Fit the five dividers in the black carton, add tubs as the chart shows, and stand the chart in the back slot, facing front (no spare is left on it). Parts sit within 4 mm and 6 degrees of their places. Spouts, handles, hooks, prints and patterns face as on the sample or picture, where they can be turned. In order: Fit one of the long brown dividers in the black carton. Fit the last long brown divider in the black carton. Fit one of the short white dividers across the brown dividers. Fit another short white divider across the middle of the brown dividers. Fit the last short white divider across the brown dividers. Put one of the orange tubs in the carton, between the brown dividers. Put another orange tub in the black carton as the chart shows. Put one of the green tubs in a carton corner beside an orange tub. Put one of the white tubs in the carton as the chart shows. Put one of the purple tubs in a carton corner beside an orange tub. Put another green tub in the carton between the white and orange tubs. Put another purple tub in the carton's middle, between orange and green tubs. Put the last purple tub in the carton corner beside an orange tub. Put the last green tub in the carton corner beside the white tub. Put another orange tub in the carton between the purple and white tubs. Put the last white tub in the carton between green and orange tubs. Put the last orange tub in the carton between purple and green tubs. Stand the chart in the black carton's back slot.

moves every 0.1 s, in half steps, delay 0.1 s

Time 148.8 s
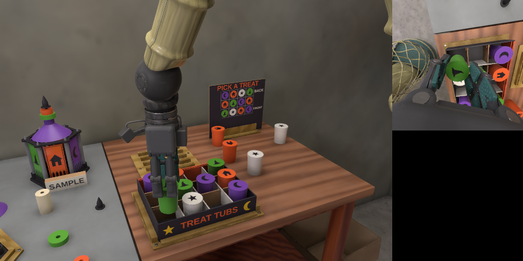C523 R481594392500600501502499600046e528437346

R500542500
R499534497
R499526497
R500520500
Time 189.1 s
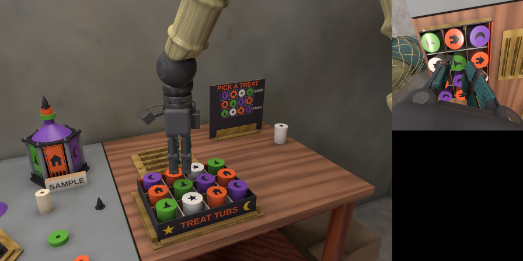C523 R489590415500600500509500600030e538437359

R520480552500538500500
R520482552500536500500
R520482552501536498500e481504497
R520480552501538498500e477506494
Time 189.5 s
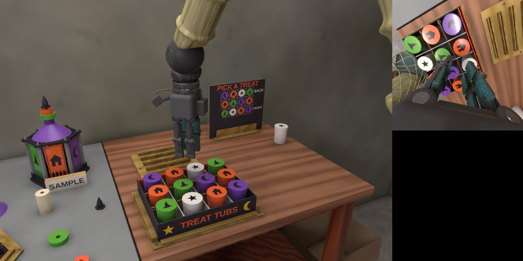C523 R494585427500600500537500593030e536438360

R520480550501538498500
R520480552500536500500
R520482552502536501500
R520482552501538498500
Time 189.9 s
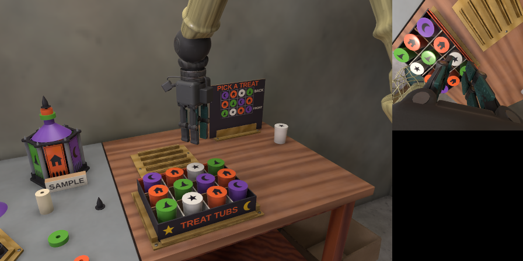C523 R498581439500600500562500579030e533439361

R518480551501538498500
R518480551500538500500
R523480552500536500500
R522480553503536499500
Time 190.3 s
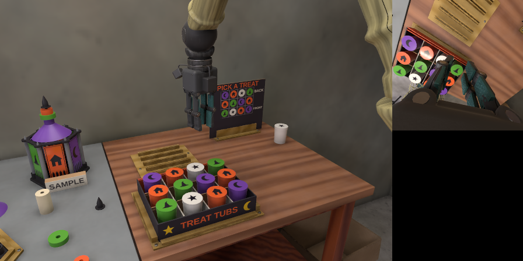C523 R503577451500600500582500557030e529442363

R518480551501538498500
R518480551500538500500
R520482552500536500500
R522482553501536498500
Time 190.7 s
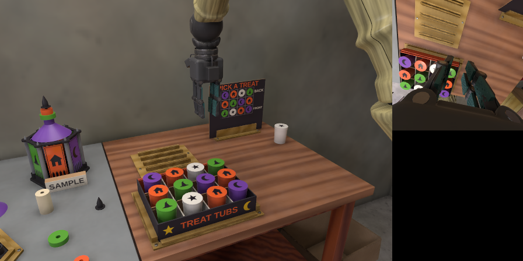C523 R507572463500600500595500531030e525445367

R518480551503538499500e472520517
R518480551502538501500e475520519
R521480551500538500500e480522523
R523482552501536498500
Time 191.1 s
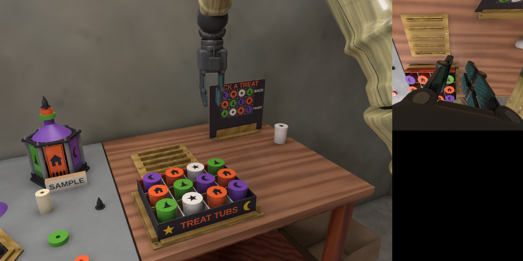C523 R512568474500600500600500503030e520450372

R520482552501536498500
R518480551500538500500
R520482552500538500500
R520486552502536501500
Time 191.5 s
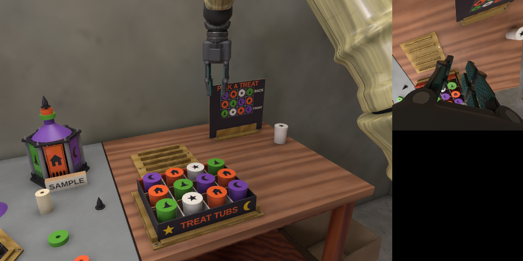C523 R516564486500600500597499474030e517455378

R520486552503536499500
R523486552501538498500
R520488552500538500500
R521492555502536501500e492536540
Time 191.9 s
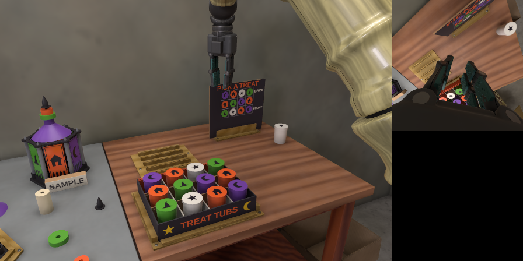C523 R521561498501600500585499447030e515462386

R522494553502536501500
R522494553500538500500
R522494553500538500500
R522498553503536499500
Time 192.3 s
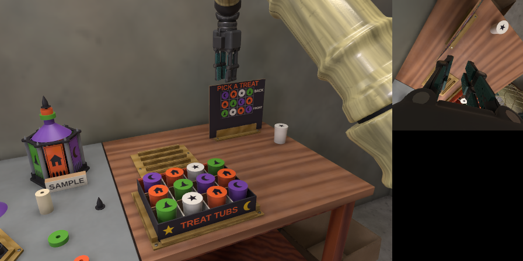C523 R526559510500600499566499425030e515470396

R520498552503536499500
R519498547502534501500
R515498535502524501500
R511498522500516500500
